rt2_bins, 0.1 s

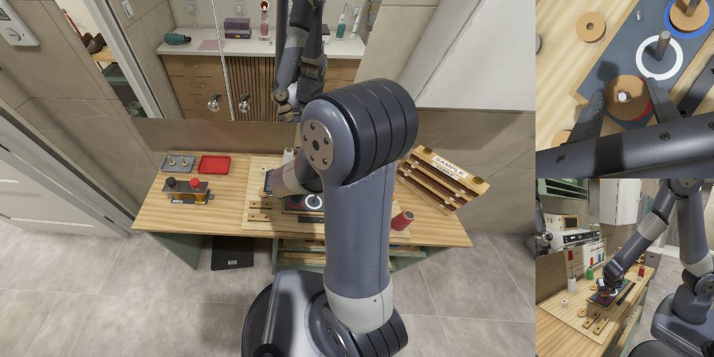R 433 156 83, 46 -27 -84, -50 -87 1, 50. Base. Camera 13 171 718, 58 14 -80, 23 -97 0

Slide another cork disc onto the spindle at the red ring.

0 128 128 119 128 128 128 157 128 128 128
